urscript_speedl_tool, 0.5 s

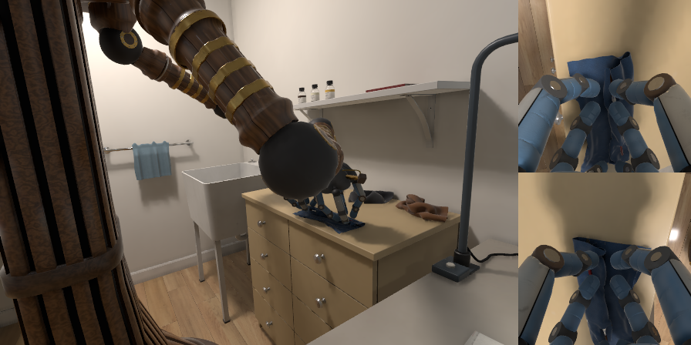R 253 302 794, 28 95 12, -93 24 28, 27, tips 0 -23 179, 23 0 178, 0 24 179, -23 0 178. L 154 301 933, 29 93 21, 20 -27 94, 24, tips 0 22 179, 21 0 179, 0 -21 179, -21 0 179. Base. Camera 494, -1 18 98, 100 7 0

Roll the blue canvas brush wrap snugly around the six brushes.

speedl(in_tool([-0.003, -0.001, 0.006, 0.02, -0.01, 0.00]), a=5) # right
rq_move(219) # right
set_thumb([0.000, 0.000, 0.000]) # right
set_index([0.000, 0.000, 0.000]) # right
set_middle([0.000, 0.000, 0.000]) # right
set_ring([0.000, 0.000, 0.000]) # right
speedl(in_tool([0.000, 0.000, 0.006, -0.01, -0.01, 0.02]), a=5) # left
rq_move(224) # left
set_thumb([0.000, 0.000, 0.000]) # left
set_index([0.000, 0.000, 0.000]) # left
set_middle([0.000, 0.000, 0.000]) # left
set_ring([0.000, 0.000, 0.000]) # left
set_base([0.000, 0.000, 0.000])
